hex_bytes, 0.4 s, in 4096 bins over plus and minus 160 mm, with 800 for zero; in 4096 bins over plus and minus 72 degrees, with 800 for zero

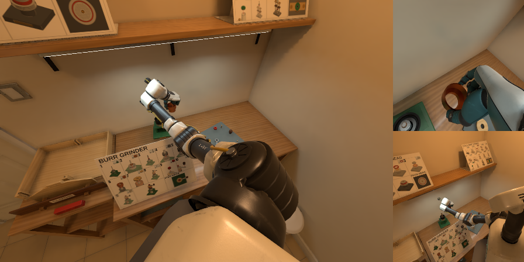R -160 523 675, -16 98 15, 69 0 73, 36, tips 15 12 124, 15 82 126, 6 45 63, -10 43 56, -22 42 50. Base. Head -55 49. Camera 772, 0 75 66, 100 0 0

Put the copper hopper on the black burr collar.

AEB4F9746835804722C81800800800800800800800800800800800800800800800800800800800800
